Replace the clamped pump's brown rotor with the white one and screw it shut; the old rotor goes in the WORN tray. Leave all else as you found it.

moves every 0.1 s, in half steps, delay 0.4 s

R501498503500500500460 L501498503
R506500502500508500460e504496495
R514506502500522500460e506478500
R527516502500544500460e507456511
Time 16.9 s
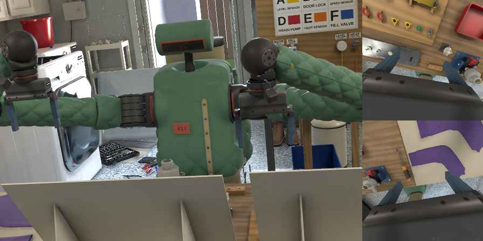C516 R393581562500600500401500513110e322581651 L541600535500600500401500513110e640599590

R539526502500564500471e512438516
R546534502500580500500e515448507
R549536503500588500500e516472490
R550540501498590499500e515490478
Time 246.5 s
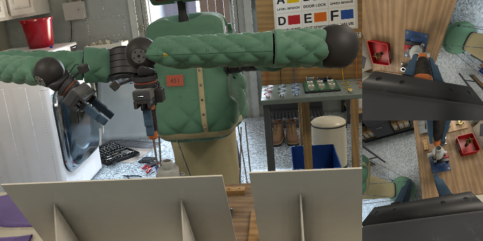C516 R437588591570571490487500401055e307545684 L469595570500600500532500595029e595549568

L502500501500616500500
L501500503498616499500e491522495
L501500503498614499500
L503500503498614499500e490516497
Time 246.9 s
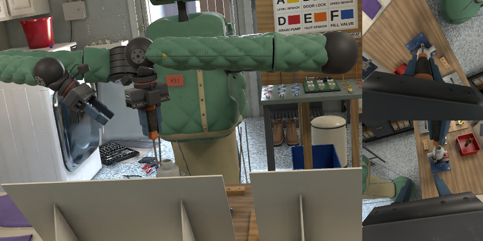C516 R437588591570571490487500401055e307545684 L469595569500600500594500533029e595554567

L502496501500618500500
L504492501500612500500
L504492501500542500500e492506498
L503494503497454501500e498492499
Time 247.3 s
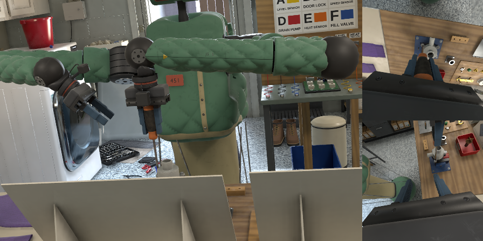C516 R437588591570571490487500401055e307545684 L469595570500600500593500464029e594556567

L501494503500400500500
L501496503500386500500e498490499
L502498501500386500500
L502496501500388500500e496486501
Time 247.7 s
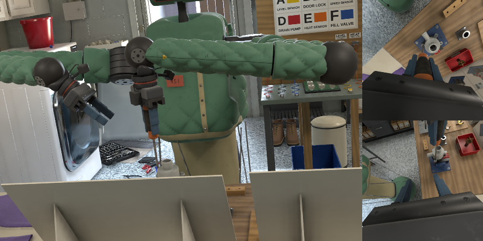C516 R437588591570571490487500401055e307545684 L469595569500600500552500415029e594558566

L504496501500386500500
L504496501500384500500
L503498503499386502500e496488501
L501496503499388502500
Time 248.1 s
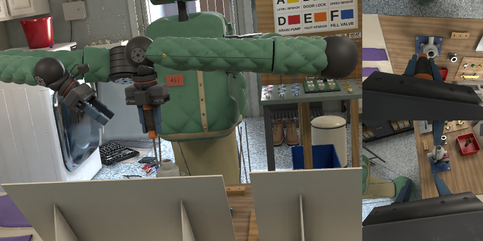C516 R437588591570571490487500401055e307545684 L469595569500600500596500474029e594555567

L502496501500388500500
L504498501500388500500e496486501
L503498503500384500500
L503496503500384500500
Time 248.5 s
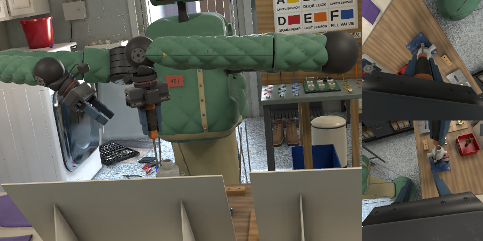C516 R437588591570571490487500401055e307545684 L469595569500600500585500552029e595552567

L503496503500384500500e496484501
L504496501500386500500
L503496503500386500500e499480502
L501498503499384502500
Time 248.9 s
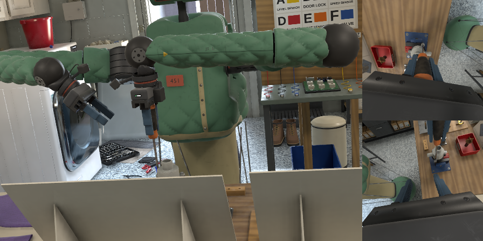C516 R437588591570571490487500401055e307545684 L469595569500600500523500597029e595548568

L501496503500386500500
L503496503500386500500e493482502
L503496503500386500500
L501496503499384502500e497480503
